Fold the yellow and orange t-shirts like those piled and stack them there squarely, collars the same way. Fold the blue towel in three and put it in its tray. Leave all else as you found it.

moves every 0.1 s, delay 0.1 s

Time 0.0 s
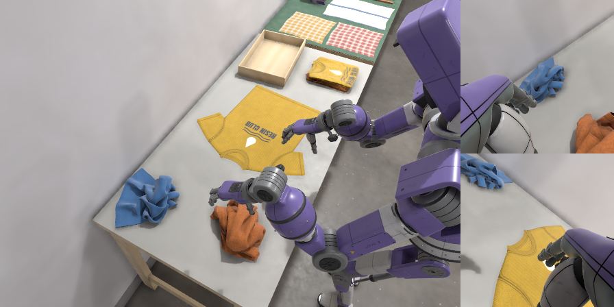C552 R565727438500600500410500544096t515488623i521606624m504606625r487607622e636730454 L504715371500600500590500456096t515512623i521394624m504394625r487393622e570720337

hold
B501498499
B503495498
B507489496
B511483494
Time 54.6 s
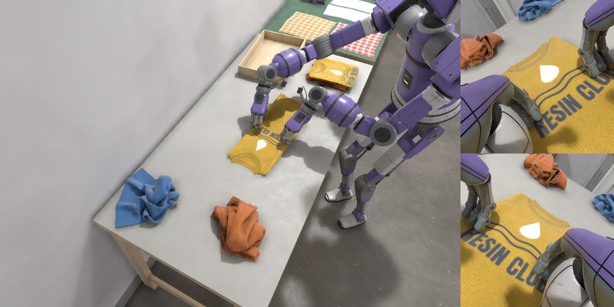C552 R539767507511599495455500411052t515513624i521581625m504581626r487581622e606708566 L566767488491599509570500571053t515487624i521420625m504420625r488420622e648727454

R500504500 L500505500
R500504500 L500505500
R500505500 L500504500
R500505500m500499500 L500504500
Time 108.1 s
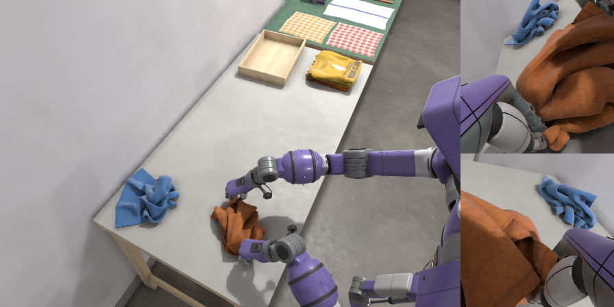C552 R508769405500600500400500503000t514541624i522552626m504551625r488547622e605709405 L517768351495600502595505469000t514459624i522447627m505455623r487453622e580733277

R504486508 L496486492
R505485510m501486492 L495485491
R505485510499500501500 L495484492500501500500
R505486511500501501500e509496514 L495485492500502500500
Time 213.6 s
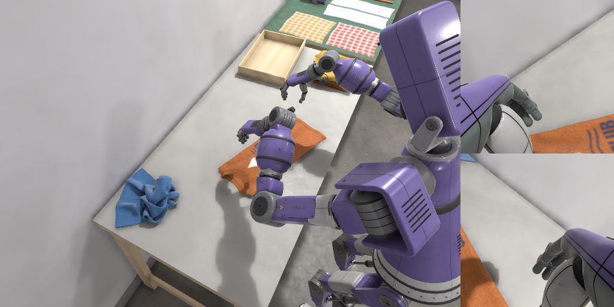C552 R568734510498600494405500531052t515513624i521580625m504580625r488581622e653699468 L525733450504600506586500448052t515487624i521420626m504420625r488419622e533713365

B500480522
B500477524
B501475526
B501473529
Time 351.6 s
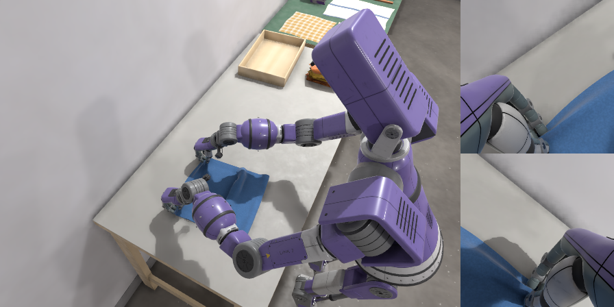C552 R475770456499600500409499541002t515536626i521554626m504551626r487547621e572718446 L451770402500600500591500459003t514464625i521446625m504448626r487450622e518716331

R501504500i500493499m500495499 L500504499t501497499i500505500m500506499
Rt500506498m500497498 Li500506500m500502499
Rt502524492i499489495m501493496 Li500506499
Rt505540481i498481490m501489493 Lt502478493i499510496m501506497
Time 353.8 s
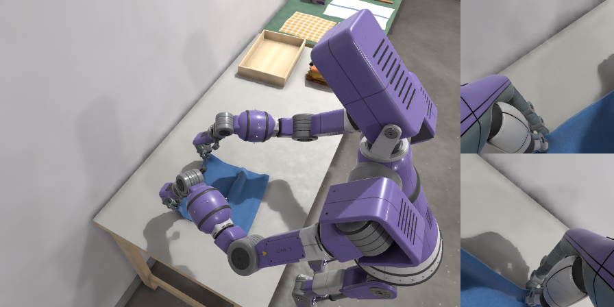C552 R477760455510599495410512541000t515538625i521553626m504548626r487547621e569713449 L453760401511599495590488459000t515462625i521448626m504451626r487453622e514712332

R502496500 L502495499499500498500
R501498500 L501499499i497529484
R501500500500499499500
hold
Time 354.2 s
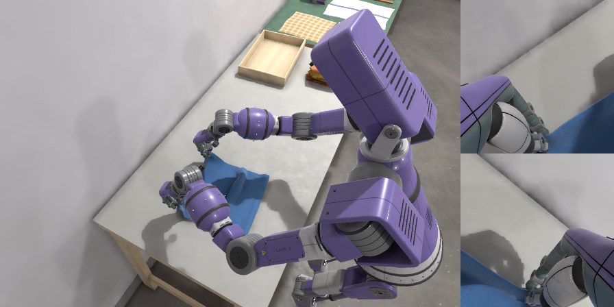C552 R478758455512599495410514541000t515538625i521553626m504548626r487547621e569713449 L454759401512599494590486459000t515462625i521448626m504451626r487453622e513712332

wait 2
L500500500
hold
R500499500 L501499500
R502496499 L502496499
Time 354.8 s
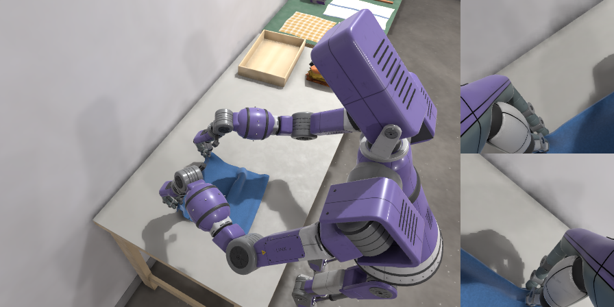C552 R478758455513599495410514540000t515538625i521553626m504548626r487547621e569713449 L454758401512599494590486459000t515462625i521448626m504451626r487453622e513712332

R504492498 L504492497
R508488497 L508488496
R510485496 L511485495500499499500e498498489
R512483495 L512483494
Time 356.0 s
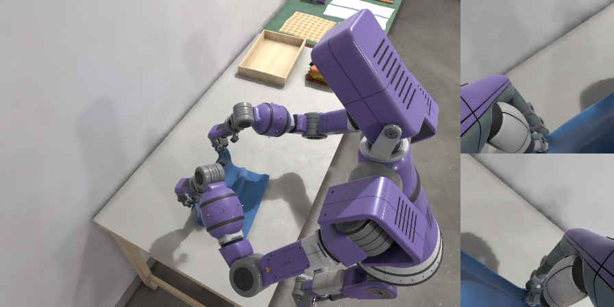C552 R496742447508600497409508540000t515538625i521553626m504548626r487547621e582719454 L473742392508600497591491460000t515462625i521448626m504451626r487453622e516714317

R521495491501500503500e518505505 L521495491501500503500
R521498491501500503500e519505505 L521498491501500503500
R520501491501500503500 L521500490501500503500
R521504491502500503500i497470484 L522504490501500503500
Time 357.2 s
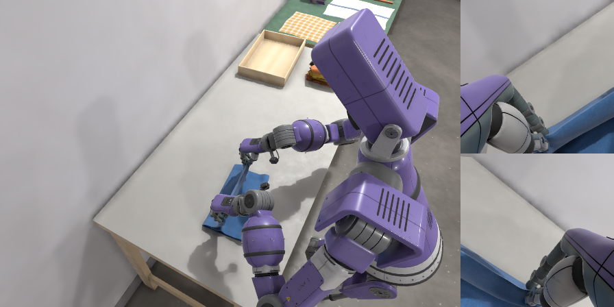C552 R519751436490599505409489540000t515538625i521553626m504548626r487547621e613727454 L497751381490599504591511460000t515462625i521448626m504451626r487453622e533721295

R513518494502500505500 L514519493502500504500
R513519494501500504500 L513519494502500504500
R511520495501500503500 L512519495502500504500
R509519497502500503500 L509519496501500503500
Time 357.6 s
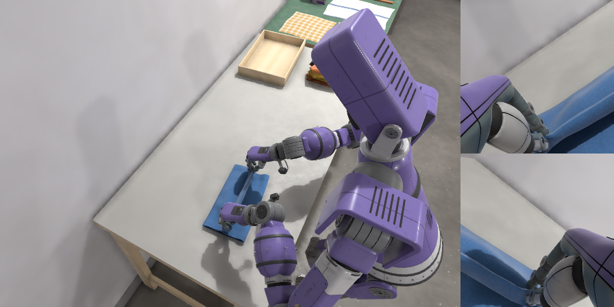C552 R524759434484598507410483539000t515538625i521553626m504548626r487547621e623728452 L502759379484598507590518461000t515461625i521448626m504451626r487453622e541723290

R507517497501500503500 L507517497501500503500
R505512498501500502500e509500499 L505513498
R503508499e504499501 L503508498
hold
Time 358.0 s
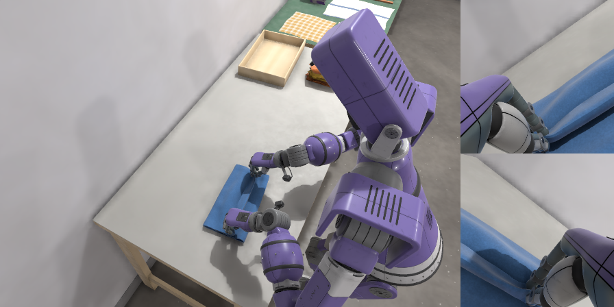C552 R527764433481598509410479539000t515538625i521553626m504548626r487547621e627729451 L505765378481598508590520461000t515461625i521448626m504451626r487453622e545724288

hold
hold
Rt506545474i497473486m501487492r500502501 L499500500t506456474i497526486m502513492r500498500
R499499500t503522490i499492496m500504498r499515503 L499499500t503478490i499507496m500497498r499486502
R499498501499500499500t500486500i500519500m499524500r497531502 L499498501500500499500t500512500i500480501m500476502r499470502
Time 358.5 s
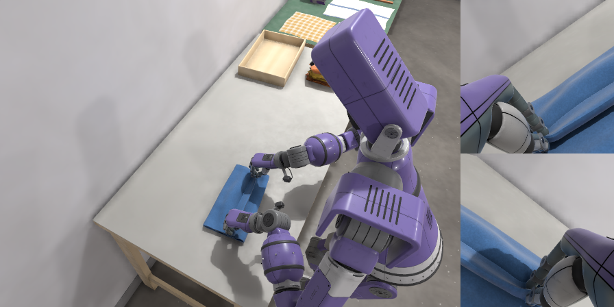C552 R527764433482598508410480539000t515539625i522555627m504553626r486556623e627729451 L504764378482598508590520461000t515460624i522445626m503448626r486445623e544723288

R499498501499500498500t500469500i499532499m499534501r498537500 L499498501499500498500t500533500i499469500m501468500r500464500
R499498501t500463499i499532498m500528499r501524498 L499498501499500498500t500538500i499471499m502471499r501476498
R499498500499500498500t500477499i500519498m501518498r503511498 L499498500499500498500t500524499i499481498m501483498r501487498
R499498500499500498500t499493499i500505499m500507498r502503499 L499497500t500507499i500493499m500492499
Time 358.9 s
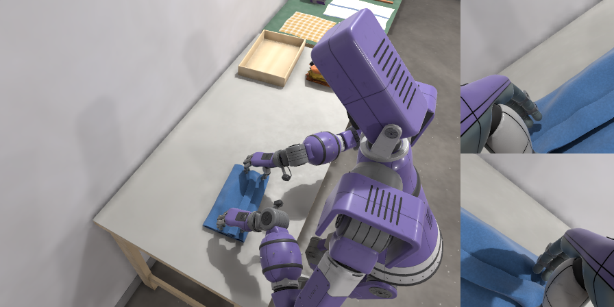C552 R526764433484598507410482540063t516507624i521587625m504584625r487586622e625728451 L504764378484598507590517461063t515493625i521415626m504416625r487415622e543723289

R499498500499500498500m500503500 L499497500499500498500i500498500
R499498500t500501500 L499498501
R499497501500500498500 L499498501499500498500
R499497501499500498500 L500498500499500498500
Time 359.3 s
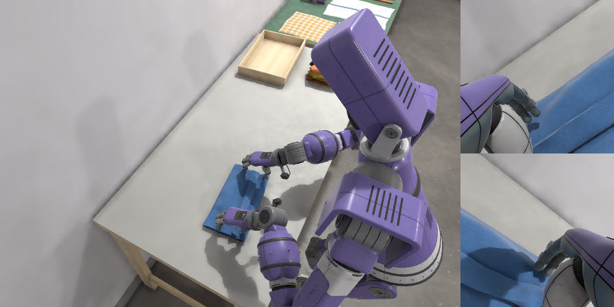C552 R526763433487599506409485540065t515507624i521587625m504587625r487587622e624728452 L504763378487599506591515460066t515493624i521413626m504413625r487413622e542723290

R499498501499500498500 L500498501
R499498501 L499498501500500498500
R499498500499500498500 L499498500499500498500
R499498500499500498500 L499498500499500498500
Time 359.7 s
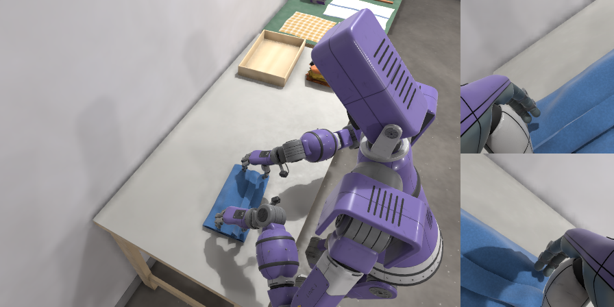C552 R526762433489599505409488540065t515507624i521587625m504587625r487587622e622728452 L504762378489599505591512460066t515493624i521413626m504413625r487413622e541723290

R499498501499500498500 L499498501499500498500
R499499501 L499499501
R499500501500500498500 L499500500499500498500
R499500500499500498500 L499500500
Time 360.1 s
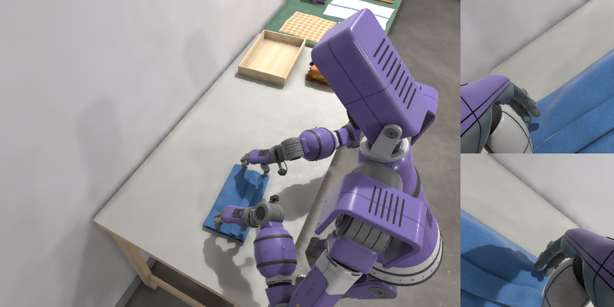C552 R525761434492600504409491540065t515507624i521587625m504587625r487587622e620728453 L503761378492600503591508460066t515493624i521413626m504413625r487413622e540723291

R499500500499500498500 L499499501500500498500
hold
L500500500
hold
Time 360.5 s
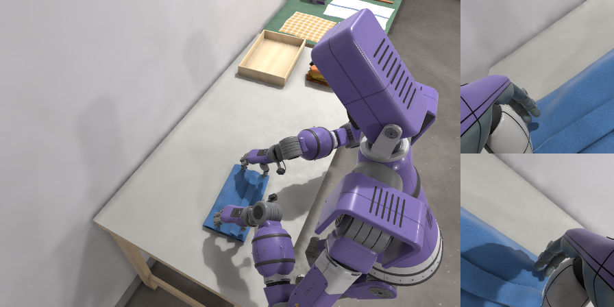C552 R525761434494600503409493540065t515507624i521587625m504587625r487587622e619728453 L503761378494600503591507460066t515493624i521413626m504413625r487413622e539723292

hold
R499499499499499499500 L500500501499501499500
R498498499499498497500 L501499503498503498500
R497497500499497495500 L501498505497505496500
R497496499498496494500 L502497507496506494500e487497508
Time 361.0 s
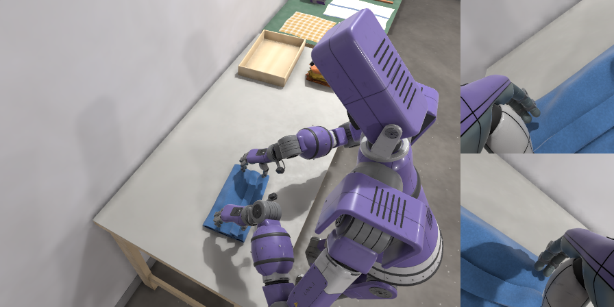C552 R525760433499600501407498537065t515507624i521587625m504587625r487587622e617728453 L504761380498600500589502455066t515493624i521413626m504413625r487413622e537723293

R496495497497495493500 L502497508496506493500e485497510
R495495495497494491500 L502498508496507492500
R494496494498493491500 L502499507495508492500
R494497493497493491500 L502498506495508492500
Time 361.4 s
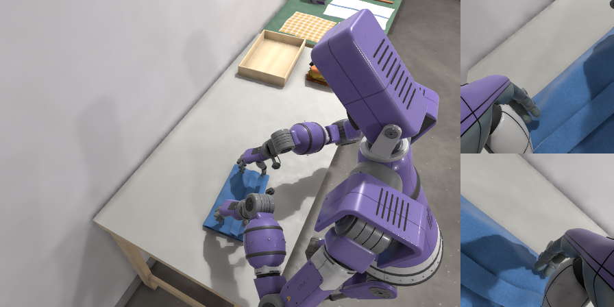C552 R523759431509600498405510529065t515507624i521587625m504587625r487587622e609727455 L505760382508600494584490447066t515493624i521413626m504413625r487413622e532722298

R494499492497494491500 L502499505496508492500
R494499492497494492500 L502500504496507492500
R495500490498496494500 L503502502497505495500
R496500488 L504503501
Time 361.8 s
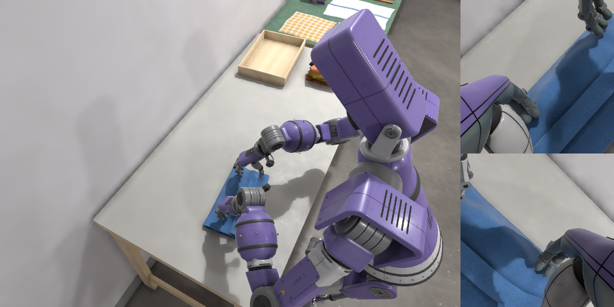C552 R521758428521598495405522521065t515507624i521587625m504587625r487587622e601726454 L506760384517598487577478440066t515493624i521413626m504413625r487413622e528721302

R497501486 L506505500500500499500
R498502487 L507507498
R499502489 L506506498
R500502492 L504504498
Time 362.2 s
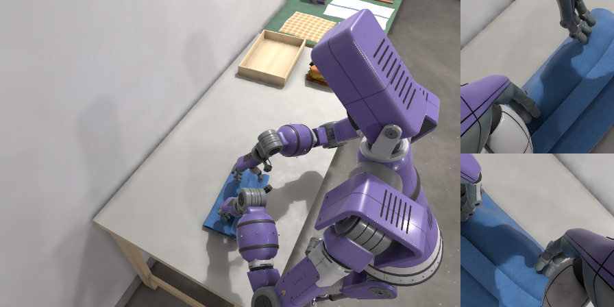C552 R520759422522597495405522521065t515507624i521587625m504587625r487587622e598727451 L509763383518598487577478440066t515493624i521413626m504413625r487413622e530721301

R500501496 L502503499
hold
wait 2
L501500500
L503501499
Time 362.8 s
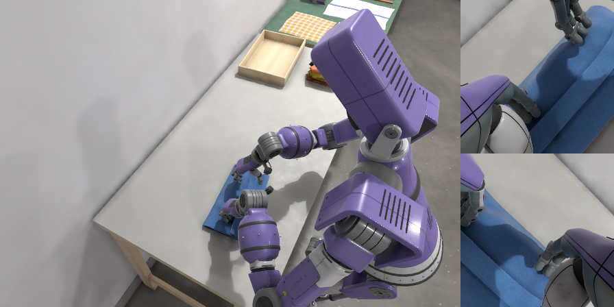C552 R520759421522597495405522521065t515507624i521587625m504587625r487587622e598728450 L510763383518598487577478440066t515493624i521413626m504413625r487413622e530722300

L505501498
L506501497
L507500496
L508500496
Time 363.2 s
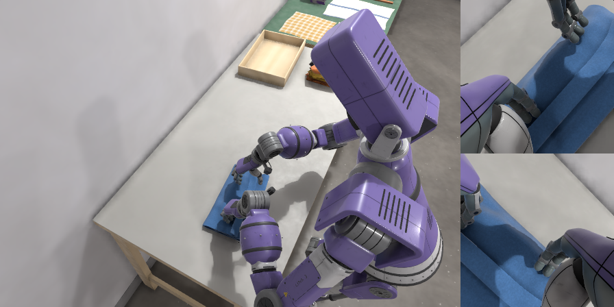C552 R520759421522597495405522521065t515507624i521587625m504587625r487587622e598728450 L512764382518598487577478440066t515493624i521413626m504413625r487413622e531722299

L508498496
L508496496
L507495496
L507495497
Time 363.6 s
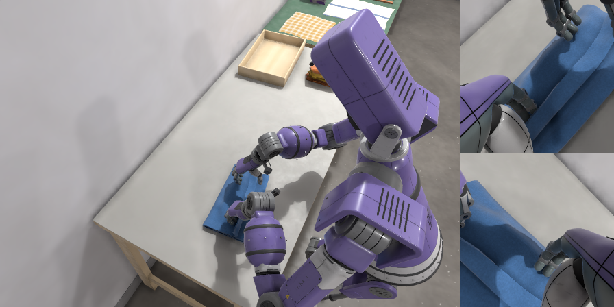C552 R520759421522597495405522521065t515507624i521587625m504587625r487587622e598728450 L515762380518598487577478440066t515493624i521413626m504413625r487413622e533722297

L507495497
L507495497
L508496497
L508497497
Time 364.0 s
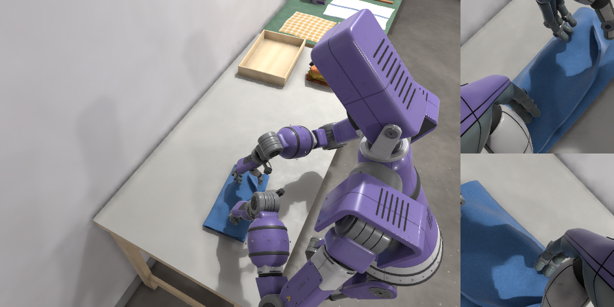C552 R520759421522597495405522521065t515507624i521587625m504587625r487587622e598728450 L519760379518598487577478440066t515493624i521413626m504413625r487413622e533722296

L508499496
L508500496
L508503496
L507506497
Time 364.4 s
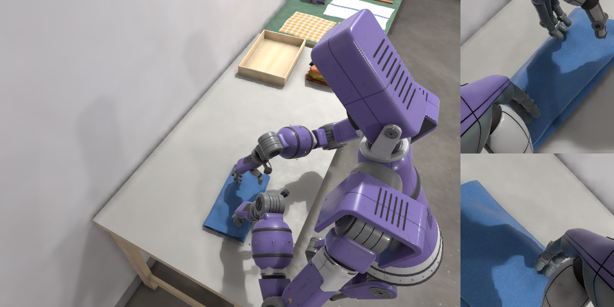C552 R520759421522597495405522521065t515507624i521587625m504587625r487587622e598728450 L522760377518598487577478440066t515493624i521413626m504413625r487413622e535722294

L505507498
L502507499
L501505500
L500504500
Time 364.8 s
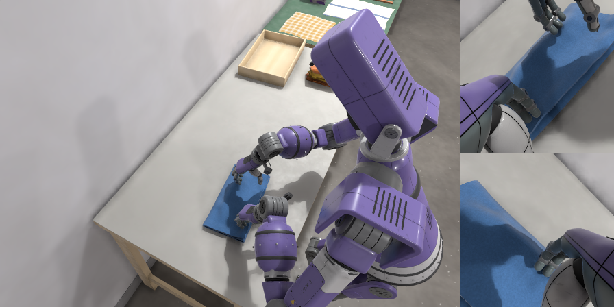C552 R520759421522597495405522521065t515507624i521587625m504587625r487587622e598728450 L524763376518597487577478440066t515493624i521413626m504413625r487413622e536722293

hold
hold
hold
R500499501 L500495500
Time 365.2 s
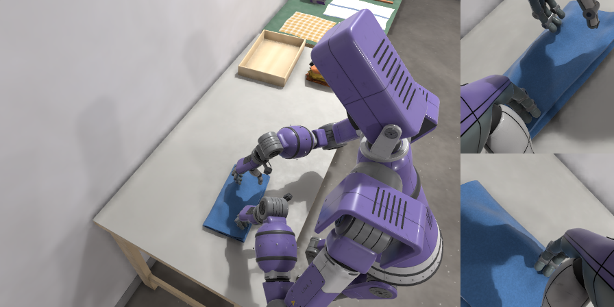C552 R520759421522597495405522521065t515507624i521587625m504587625r487587622e598728450 L524764376518597487577478440066t515493624i521413626m504413625r487413622e537722293

R500499502500501501500 L499490500
R500498504501503503500 L496487501501498501500
R501498506501504504500 L493486502501497502500
R502498508501504505500 L486489504502496504500e493497504
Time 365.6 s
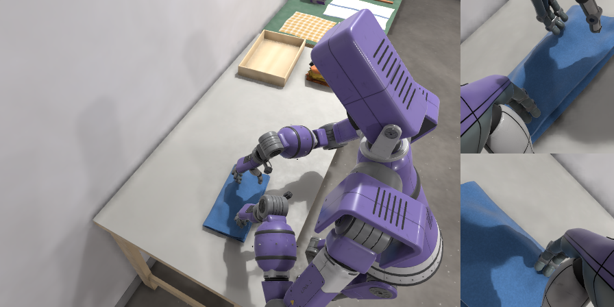C552 R520758423518598495405519524065t515507624i521587625m504587625r487587622e600728451 L522758377517598488579480442066t515493624i521413626m504413625r487413622e535722294

R501498510502505505500 L480493506503494505500
R501499511502505505500 L475496507503493505500
R501499511502505506500 L473497508503493505500
R501500511502505506500 L473500508503493506500
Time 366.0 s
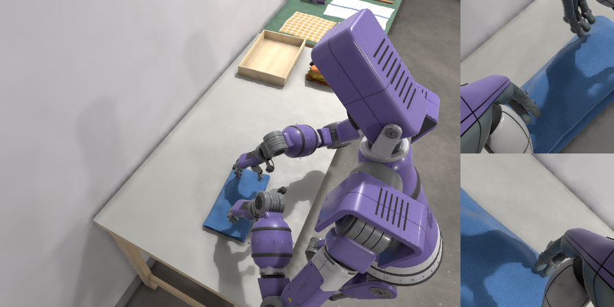C552 R520758427510599497406510531065t515507624i521587625m504587625r487587622e605728452 L512756380510599493585488449066t515493624i521413626m504413625r487413622e533722297

R500502510502505506500 L475502507504493506500
R500503509502505505500 L478505506503493506500
R501503508502504504500 L481507505502494505500
R501504506501503503500 L486507505502495504500
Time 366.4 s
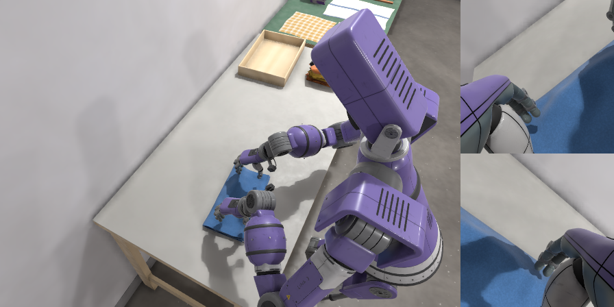C552 R520758431503600499407503538065t515507624i521587625m504587625r487587622e609728452 L503758383504600498590496456066t515493624i521413626m504413625r487413622e533723299

R500503504501502502500 L491505503502497503500
L496503501501499502500
R500501500500501501500
hold
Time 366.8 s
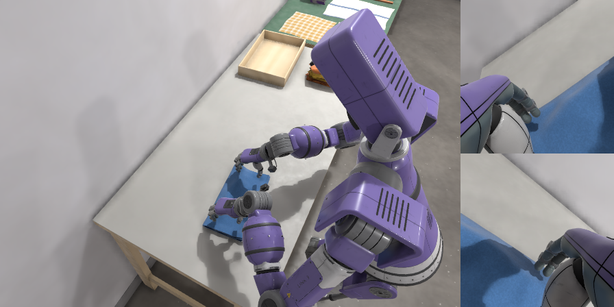C552 R520759432500600501408500540065t515507624i521587625m504587625r487587622e610729452 L499760384500600500591500460066t515493624i521413626m504413625r487413622e534724300

R500500500500500500500
Rt500504500i500496500m500497500r500498500 L500500500t500497500i500501500m500503500r500503500
R500502499t500505500i500495500m500495500r500495500 L500502500t500495500i500504500m500505500r500505500
R500504499t500501500i500499500m500499500 L500504500m500505500
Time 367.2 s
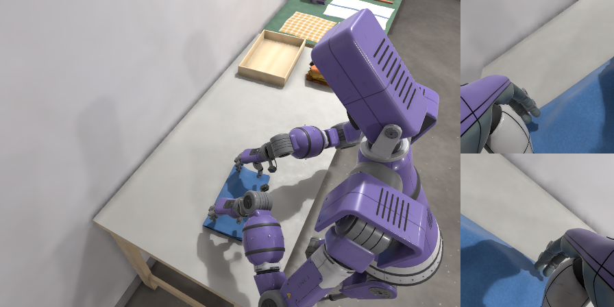C552 R520760432500600500408500540061t515509624i521585625m504585625r487586622e610729452 L499760384500600500591500460063t515492624i521414626m504415625r487414622e534724300

R500507500t500512499i500493500m500497499 L500507500t500497500i500504500
R500509500t500502500i500499500m500498500e502499502 L500509500t500496500i500502500
R500511500t500510500i500493500m500496500 L500511500t500485498i500507499m500504499
R500512501t500496500i500502500m500499500 L500512500t500497500i500502500m500501500
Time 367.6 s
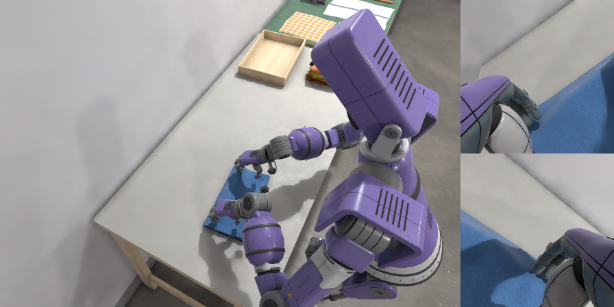C552 R520763432500600500408500540050t515516624i521580625m504582625r487582622e611729452 L499763384500600500591500460054t515487624i521418626m504419625r487418622e535724300

R500512500t500496500 L500512500t500504500i500499500m500499500
R500510500m500501500 L500511500e500500499
R500508500 L500507500
R501506500 L500505500
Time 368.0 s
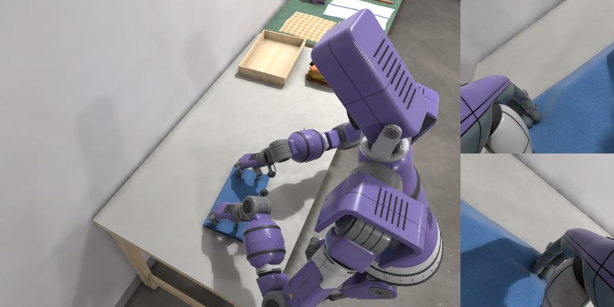C552 R520767432500600500408500540053t515513624i521581625m504581625r487582622e612729451 L499768384500600500591500460053t515487624i521419625m504419625r487418622e535725299

R501504500
Ri500500501 Li501499500
hold
Lt500502500m500499501
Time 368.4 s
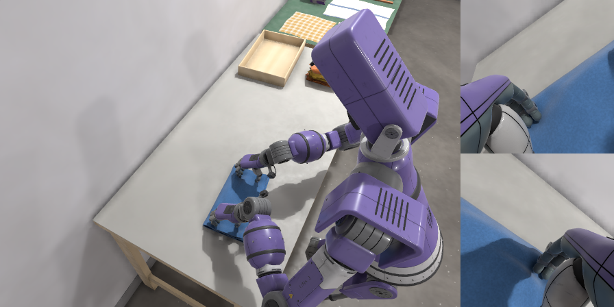C552 R520768432499600501408499540054t515513624i521581626m504581625r487582622e613729451 L499768384500600500591500460053t515487624i521419625m504419625r487418622e536725299

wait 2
Rt500503500i500497500m500498500r500497500 Lt500498500i500502500m500502500r500503500
Rt500505500i500495499m500495500r500495500 Lt500495500i500505500m500505500r500505500
Ri500495500r500495500 Lm500505500r500505500
Rt500504500i500495500m500495500r500495500 Li500505500m500505500r500505500
R500502500t500504500i500496500m500495500r500495500 Lt500496500i500505500m500505500r500505500
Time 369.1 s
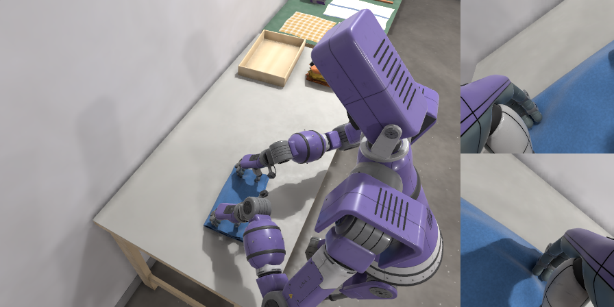C552 R520768432499600501408499540046t515516624i521577625m504577625r487577622e613729451 L499768384500600500591500459046t515484624i521423625m504424625r487422622e536725299

Rt500504500i500495500m500495500r500494500 Li500505500m500505500r500506500
Rt500504500i500495500m500495500r500494500 Lt500496500i500505500m500505500r500506500
Rt500504500i500495500m500495500r500494500 Lt500496500i500505500m500505500r500506500
Rt500504500i500495500m500495500r500494500 Lt500496500i500505500m500505500r500506500
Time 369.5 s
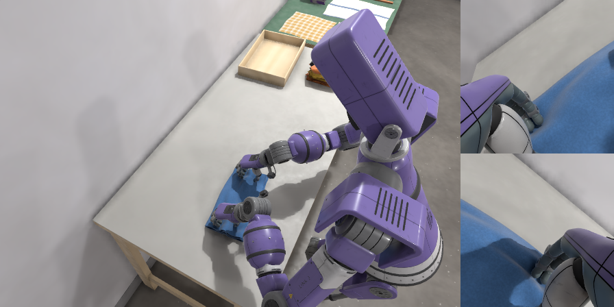C552 R520768432499600501408499540038t515519624i521572625m504572625r487571622e612729451 L499768384500600500591500459038t515481624i521428625m504429625r487429622e536725299

Rt500504500i500495500m500495500r500494500 Lt500495500i500505500m500505500r500506500
Rt500505500i500495500m500495500r500494500 Lt500495500i500506500m500505500r500506500
Rt500505500i500495500m500495500r500494500 Lt500495500i500506500m500505500r500506500
Rt500505500i500494500m500495500r500494499 Lt500495500i500506500m500505500r500506500
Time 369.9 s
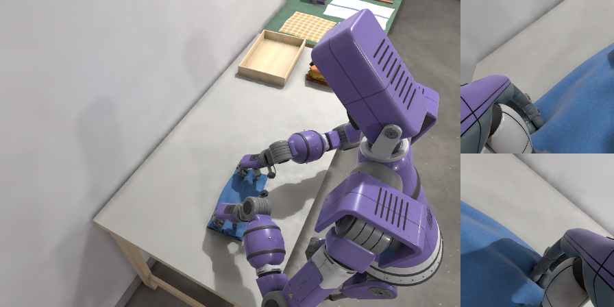C552 R520768432499600500408499540028t516523625i521566626m504565625r487563622e612729451 L499768384500600500591500459027t515477625i521435626m504436625r487437622e536725299

Rt499505500i500494500m500495500r500494499 Lt500494500i500507500m500505500r500506499
Rt499506500i500494500m500495500r500494500 Lt500494500i500507500m500505500r500506499
Rt499506500i500493500m500495500r500495500 Lt500493499i500508499m500505500r500506500
Rt500507499i500492499m500494499r500495500 Lt500496499i500509499m500506500r500505500
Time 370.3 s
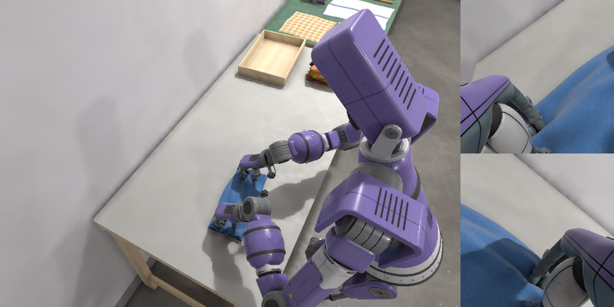C552 R520768432499600500408499540020t515526625i521562626m504561626r487557622e612729451 L499768384500600500591500459021t515475625i521439627m504440626r487443621e536725299

Rt500508499i500491499m500494499r500494500 L500503499i500509499m500506499r500505500
Rt500504499i500491499m500494500r500494500 Li500509499m500507499r500506500
Ri500492499m500495500r501494499 Li500506498m500507499r500506500
Ri500491498m500494500 Li499503498r501505499
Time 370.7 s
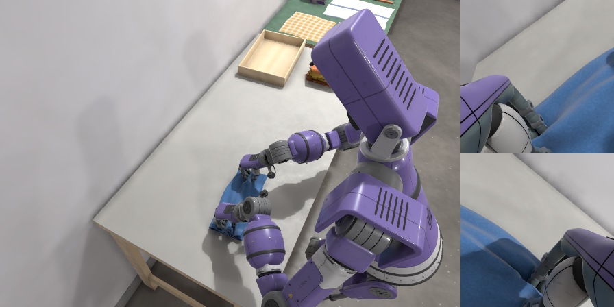C552 R520768432500600500408499540013t515528625i521555627m504556626r487551623e612729451 L499768384500600501591501459017t515476625i522445627m504445626r487449622e536725299

Rm500494499 Lm500507499
Ri500497499m500493499 Lt500487498i499507498m500504498
Rt500513497i499492497m500496498 Lt502470490i499517493m501508495
Rt502530490i498483493m501492495r500498500 Lt504455480i498526488m501513492
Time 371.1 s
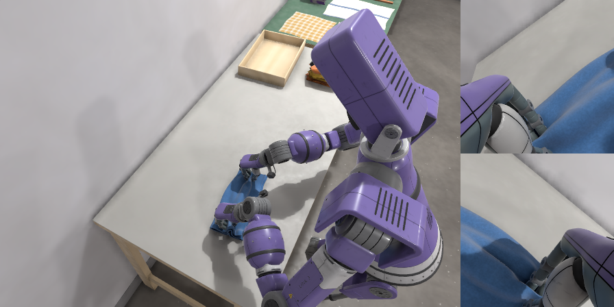C552 R520768432499600500408499540011t515526625i521552626m504551626r488549622e612729451 L499768384500600500591500459014t516476625i521447626m504448626r488452622e536725299

Rt505544480i497474487m501488492 Lt505452476i497527486m501514492
Rt506547475i497471484m501486491
Lt506454476i497527486m502513494
Rt506546475m501485492 Lt506453475i497527485m501514493
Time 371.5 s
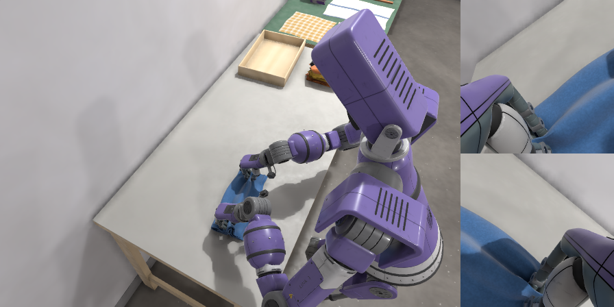C552 R520768432500600500408499540005t515530624i521550626m505551626r487548622e612729451 L499768384500600500591500459006t516471624i521450625m505451624r488452622e536725299

Rt506546475i496471484 Li497528484m500514493
Rt506547475m501484492 Lt506451474m500515492
Li496527484
Rm502484491
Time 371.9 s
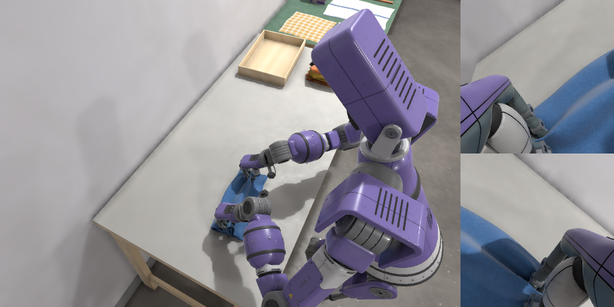C552 R520768432500600500408500540004t515531624i522550625m504550626r487548622e612729451 L499768384500600501591500459005t516471625i521451625m505452625r488452622e536725299

Rm501483491
Lt506450474
hold
Rt506548474
R501500500 L499500499
R501497500 L499497499
R500492501 L500493499
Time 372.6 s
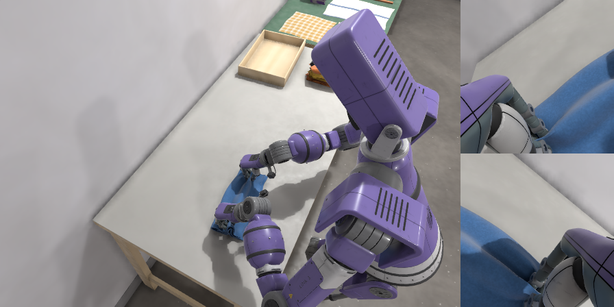C552 R520767432500600500408500540004t515531624i522550625m504550627r487548622e612729451 L499767384500600500591500459005t516471625i522451625m504452625r488452622e535725299

R500487501 L500488499
R500484500 L500484500
R500482500 L499481500
R498480500 L498480500
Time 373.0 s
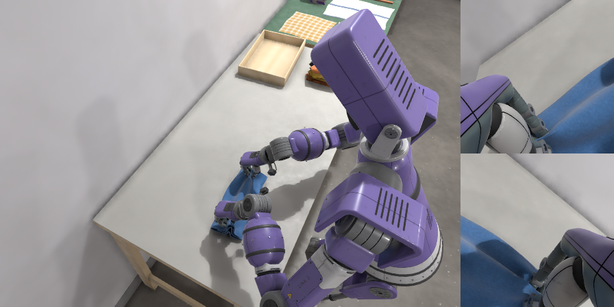C552 R520762432500600500408500540004t515531624i522550625m504550627r487548622e611729452 L499762384500600500591500460005t516471625i522451625m504452625r488452622e534724300

R497481501 L497481501
R496482502 L496482502
R494481504 L494481503
R493482504 L493482502
